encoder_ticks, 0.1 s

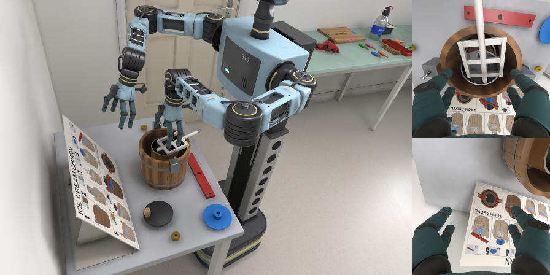R joints 87 46 -91 110 70 -75 -34, 523 -141 228, 35 7 -93, -17 98 1, 100, tips 18 -58 131, 19 58 131, -19 58 131, -19 -59 131. L joints 92 20 -98 111 81 -84 -1, 393 0 210, 14 1 -99, 6 100 2, 97, tips 19 57 131, 19 -56 132, -19 -57 131, -19 57 131. Torso joints 771. Base. Camera 797 737 952, -47 -59 -66, -84 53 12
3041,2575,1010,3294,2844,1199,1662,100,18,-58,131,19,58,131,-19,58,131,-19,-59,131,3099,2271,938,3313,2973,1097,2034,97,19,57,131,19,-56,132,-19,-57,131,-19,57,131,771,0,0,2048

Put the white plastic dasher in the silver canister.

3041,2576,1010,3294,2844,1199,1662,100,18,-58,131,19,59,131,-19,58,131,-19,-58,132,3090,2265,947,3291,3010,1083,2028,97,19,57,131,19,-56,132,-19,-56,132,-19,57,131,771,0,0,2048
